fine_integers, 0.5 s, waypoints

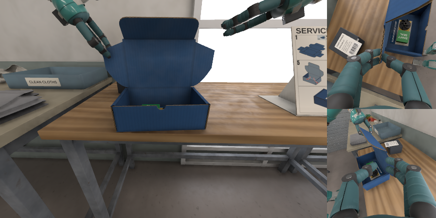R 566 -176 249, 33 86 -39, 92 -38 -5, 18, tips 0 -18 145, 12 17 147, -12 17 146. L 605 162 186, 22 -49 -85, -97 -20 -14, 0, tips 0 7 143, 12 -7 145, -12 -8 145. Base. Head -1 26. Camera 192 -2 198, 90 -1 -44, -2 -100 0
56554,-17583,24937,-18321,-11858,-11747,1844,0,-1834,14541,1152,1730,14675,-1152,1712,14642,60461,16152,18574,21406,-18182,7299,0,0,691,14310,1152,-677,14473,-1152,-802,14490,0,0,0,-165,4515

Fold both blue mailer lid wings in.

57057,-20578,24878,-22485,-1023,-6173,1941,0,-1902,14559,1152,1787,14669,-1151,1791,14662,60451,16148,18595,21408,-18179,7305,0,0,-1095,13315,1152,601,13851,-1152,692,13793,1,-1,-1,-160,4514
